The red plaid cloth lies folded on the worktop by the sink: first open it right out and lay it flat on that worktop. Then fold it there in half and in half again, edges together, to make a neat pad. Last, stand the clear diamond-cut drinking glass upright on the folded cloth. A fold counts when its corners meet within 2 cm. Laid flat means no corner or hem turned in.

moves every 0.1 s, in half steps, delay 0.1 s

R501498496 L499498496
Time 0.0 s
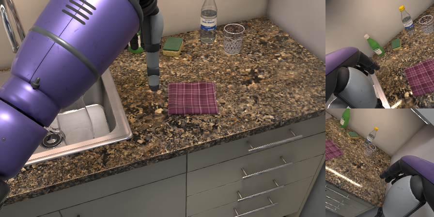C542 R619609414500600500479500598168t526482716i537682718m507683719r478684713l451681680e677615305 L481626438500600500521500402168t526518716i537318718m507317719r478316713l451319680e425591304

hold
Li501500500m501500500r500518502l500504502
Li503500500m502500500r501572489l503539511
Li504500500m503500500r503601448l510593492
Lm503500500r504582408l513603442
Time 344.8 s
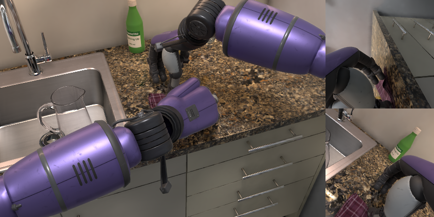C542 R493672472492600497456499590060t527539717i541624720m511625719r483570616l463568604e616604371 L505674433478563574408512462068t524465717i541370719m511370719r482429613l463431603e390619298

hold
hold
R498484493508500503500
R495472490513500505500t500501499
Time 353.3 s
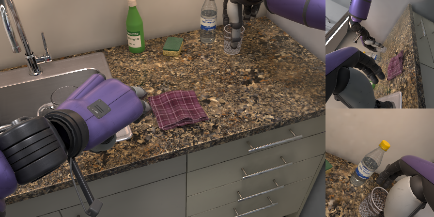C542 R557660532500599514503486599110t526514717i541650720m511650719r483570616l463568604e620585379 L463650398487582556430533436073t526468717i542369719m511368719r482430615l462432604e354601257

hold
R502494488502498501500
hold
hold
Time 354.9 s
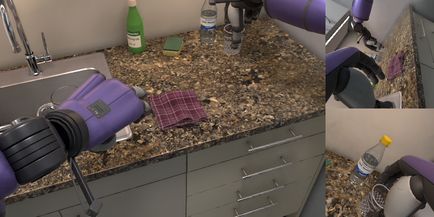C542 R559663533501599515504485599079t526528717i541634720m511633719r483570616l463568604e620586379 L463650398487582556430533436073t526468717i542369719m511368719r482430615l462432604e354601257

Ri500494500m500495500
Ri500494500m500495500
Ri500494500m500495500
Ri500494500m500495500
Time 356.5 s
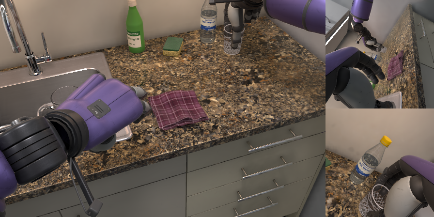C542 R559663533501599515504485599063t526529718i542618720m511619719r483571606l463570596e620586379 L463650398487582556431533436073t526468717i542369719m511368719r482430615l462432604e354601257

hold
R487472484t503521497r499501495l500501496
R487452476502500501500
R477436464502498501500r500502497l500501497e485476505
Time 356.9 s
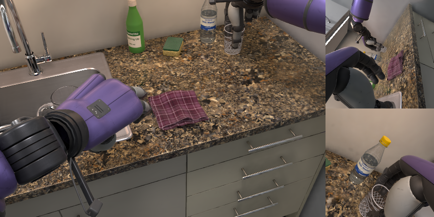C542 R560662532502599515505485599063t526529718i542618720m511619719r482572600l462572591e621586379 L463650398487582556431533436073t526468717i542369719m511368719r482430615l462432604e354601257

R453430447501492503500
R426434428499486504500r500503499l500501499
R413454413497484501500
R415474407496484499500
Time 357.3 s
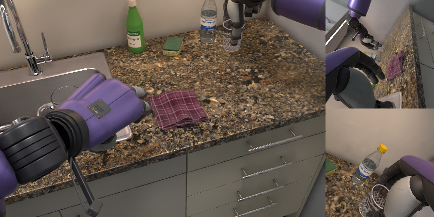C542 R554652521500598517503483598063t526529718i542618720m511619719r483574598l461573589e634589379 L463650398487582556430533436073t526468717i542369719m511368719r482430615l462432604e354600257

R431488409494486500500
R446494414492488499500
R446494414492486499500e479504499
R442492413492486499500e479502499
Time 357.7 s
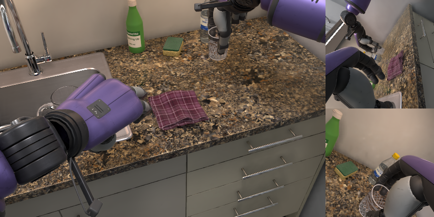C542 R539650502499598519493481598063t527529718i542618720m511619719r483575598l461573589e639596376 L463650398487582556430533436073t526468717i542369719m511368719r482430615l462432604e354600257

R440488412492486499500e475502499
R441490410492488499500
R441490410494488500500
R441492410494486500500
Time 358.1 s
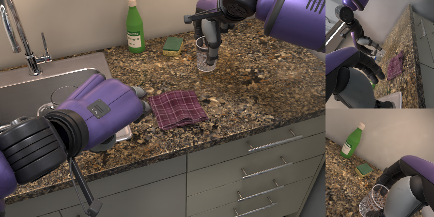C542 R527648484497598518485482597063t527529718i542618720m511619719r483575598l461573589e641599375 L463650398487582556430533436073t526468717i542369719m511368719r482430615l462432604e354600257

R440492412494486498500
R441492410494488498500e464502500
R439492410494488498500e464502500 Le505498517
R442494413496488499500e463506497
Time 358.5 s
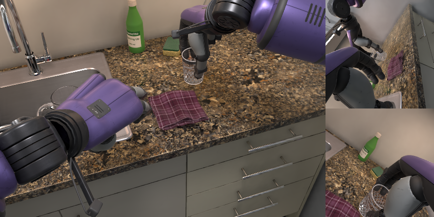C542 R514647466496598517477482596063t527529718i542618720m511619719r483575598l461573589e639603374 L463650398487582556431532436073t526468717i542369719m511368719r482430615l462432604e354601257

R447504419496490499500e462510494
R455516430496492499500
R463528444
R474528461
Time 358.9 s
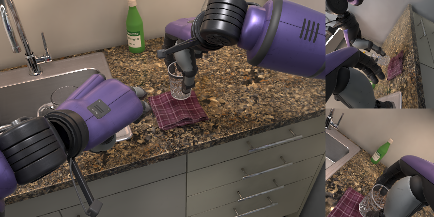C542 R504650450495598517471483594063t527529718i542618720m511619719r483575598l461573589e635606373 L463650398487582556431533436073t526468717i542369719m511368719r482430615l462432604e354600258

R489518479
hold
hold
hold
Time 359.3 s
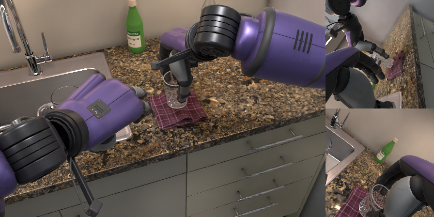C542 R501653447496599516471484594063t527529718i542618720m511619719r483575598l461573589e633608371 L463650398487582556430533436073t526468717i542369719m511368719r482430615l462432604e354600258

hold
R499504496
R501512496
R501518496
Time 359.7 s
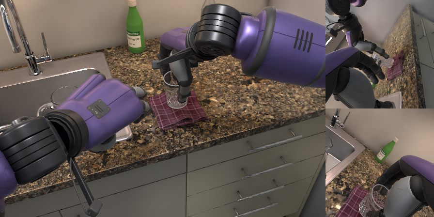C542 R501654446496599515470484594063t527529718i542618720m511619719r483575598l461573589e633608371 L463650398487582556430533436073t526468717i542369719m511368719r482430615l462432604e354600258

R501516498
R499516496m499492498r499501499
R499516496
R501516496
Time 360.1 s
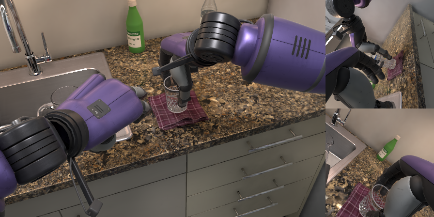C542 R501659446496599515470484594063t527529718i542618720m511619719r482575598l461573589e633611370 L463650398487582556431533436073t526468717i542369719m511368719r482430615l462432604e354600258

R501514498
R501506498
hold
hold
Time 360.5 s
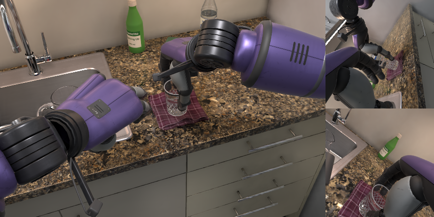C542 R501662447496599515470484594063t527529718i542618720m511619719r482575598l461573589e633612369 L463650398487582556431533436073t526468717i542369719m511368719r482430615l462432604e354600258

hold
R501498498t501516498i499491498m500494498
Rt500505499i500497499m500498499
Rt500499500i500501500m500501500l500500501
Rt500498500i500502500m500502500l500500501
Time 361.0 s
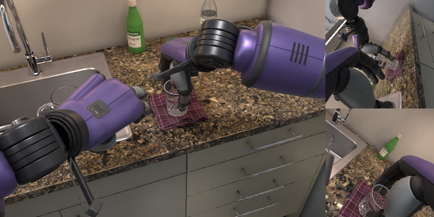C542 R501662447496599515470484594065t526528718i542618720m511619719r482575598l461573589e633612369 L463650398487582556431533436073t526468717i542369719m511368719r482430615l462432604e354600258

Rt500498500i500504500m500503500l501500500
Rt500497500i500504500m500504500l501500500
Rt500491500i500518500m500517500r501496505l502497506
Rt500485500i499524500m500523500r501495507l501499506
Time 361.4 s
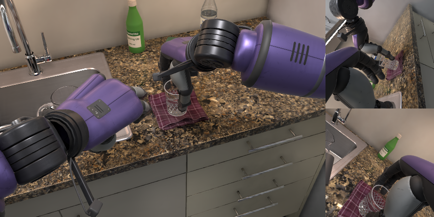C542 R501661447495599515470484594073t526524718i542624720m511624719r482575598l461573589e633612369 L463650398487582556431533436073t526468717i542369719m511368719r482430615l462432604e354600258

Rt500485500i499523500m500522500r500497511l501498506
Rt500493500r500499508l502496506
Rt500501500r500498506l502496506
Rt500504500r500500504l501499506
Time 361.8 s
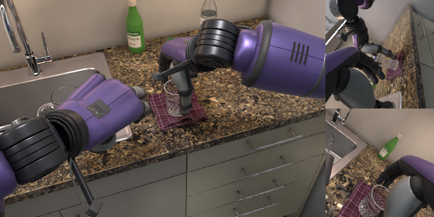C542 R501661447496599515470484594114t526509718i541650720m511649719r483570610l463568599e633612369 L463650398487582556431533436073t526468717i542369719m511368719r482430615l462432604e354600258

Rr500500503l500500503
Rt500502500r500501503l500501502
Rl500500502
hold
hold
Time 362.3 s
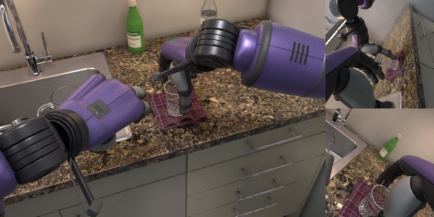C542 R501661447496599515470484594110t526513718i541650720m511649719r483570615l462568605e633612369 L463650398487582556430533436073t526468717i542369719m511368719r482430615l462432604e354600258

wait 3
R501494496
R502474494e491484507
R503452492e491474514
R502438490
R502438488
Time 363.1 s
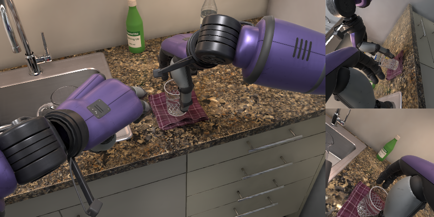C542 R501657446495599516471483594110t526514718i541650720m511649719r483570615l462568605e634610370 L463650398487582556430533436073t526468717i542369719m511368719r482430615l462432604e354600258

R502440490i500499500
R505440487
R514436473e496472511
R523432455e507474511
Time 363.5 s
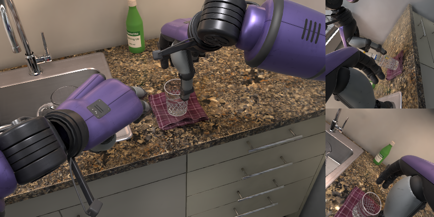C542 R502644444495599516470483594110t526514718i541650720m511649719r483570615l462568605e634606373 L463650398487582556431533436073t526468717i542369719m511368719r482430615l462432604e354600258

R530430441e509478510
R531438439e510484508
R519462460
R507486486
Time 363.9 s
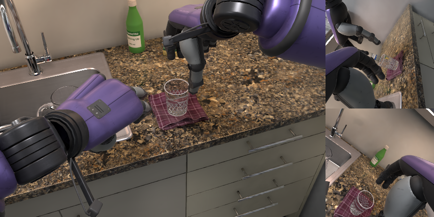C542 R508630433494598517471482594110t526514718i541650720m511650719r483570615l462568605e639602374 L463650398487582556430533436073t526468717i542369719m511368719r482430615l462432604e354600258

hold
hold
hold
hold
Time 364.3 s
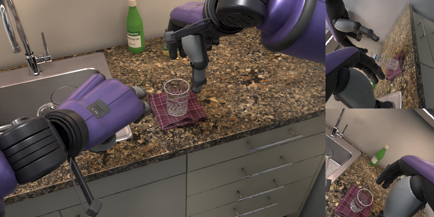C542 R508629432495599515470484594110t526514718i541650720m511650719r483570615l462568605e638601375 L463650398487582556431533436073t526468717i542369719m511368719r482430615l462432604e354600258

hold
hold
hold
hold
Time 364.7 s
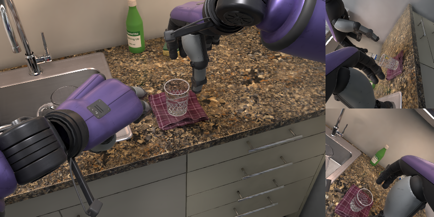C542 R509629432496599515470484594110t526514718i541650720m511650719r483570615l462568605e638601375 L463650398487582556431533436073t526468717i542369719m511368719r482430615l462432604e354600258

hold
hold
hold
hold
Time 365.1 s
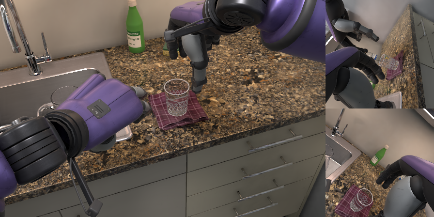C542 R509629432496599515470484594110t526514718i541650720m511650719r483570615l462568605e638601375 L463650398487582556431533436073t526468717i542369719m511368719r482430615l462432604e354600258

hold
hold
hold
hold
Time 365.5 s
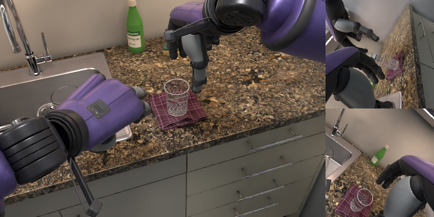C542 R509629432496599515470484594110t526514718i541650720m511650719r483570615l462568605e638601375 L463650398487582556430533436073t526468717i542369719m511368719r482430615l462432604e354600258

done
